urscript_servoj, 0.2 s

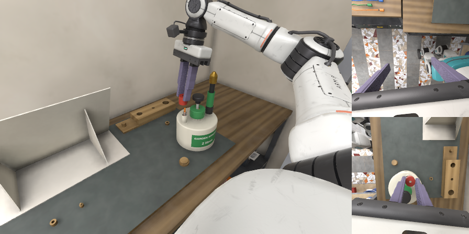R joints 125 76 -108 81 105 -103 -64, 431 -496 230, 6 16 -99, 94 -33 0, 29. L joints 20 120 26 117 -39 112 -140, 230 340 371, 0 0 -100, 0 -100 0, 128. Torso joints 379. Base. Head -51 35. Camera 125 -69 505, 51 -64 -57, -78 -62 0
servoj([2.1846, 1.3272, -1.8791, 1.4064, 1.8259, -1.8046, -1.1230]) # right
rq_move(198) # right
servoj([0.3424, 2.1016, 0.4573, 2.0415, -0.6759, 1.9511, -2.4504]) # left
rq_move(0) # left
set_torso([0.379])
set_base([0.000, 0.000, 0.0000])
set_head([-0.8986, 0.6107])

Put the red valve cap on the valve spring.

servoj([2.1833, 1.3371, -1.8669, 1.4223, 1.8361, -1.8296, -1.1869]) # right
rq_move(217) # right
servoj([0.3430, 2.1007, 0.4568, 2.0419, -0.6765, 1.9511, -2.4505]) # left
set_base([0.000, 0.000, -0.0002])
